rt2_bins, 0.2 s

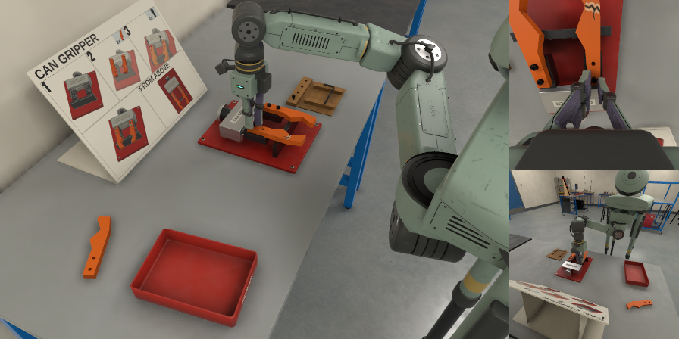R 691 -106 82, 0 0 -100, -16 99 0, 10. Base. Camera 185 507 712, 45 -55 -71, -79 -62 -2

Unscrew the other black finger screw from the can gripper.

0 128 126 128 128 127 42 225 128 128 128
